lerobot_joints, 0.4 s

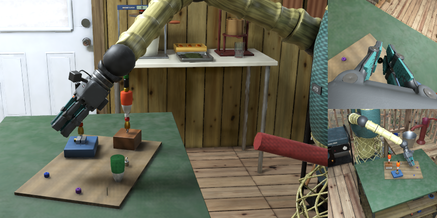R joints 115 4 51 77 79 39 73, 985 148 148, 68 15 -72, 22 -98 0, 14. Torso joints 574. Camera 857 1235 531, -12 -95 -30, -99 13 0
{"j1.pos": 115.3, "j2.pos": 4.2, "j3.pos": 51.0, "j4.pos": 76.7, "j5.pos": 79.2, "j6.pos": 39.3, "j7.pos": 73.3, "grip.pos": 13, "t1.pos": 574.0}

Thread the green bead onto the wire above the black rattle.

{"j1.pos": 121.1, "j2.pos": 10.8, "j3.pos": 52.8, "j4.pos": 80.9, "j5.pos": 84.6, "j6.pos": 41.8, "j7.pos": 66.7, "grip.pos": 9, "t1.pos": 574.0}
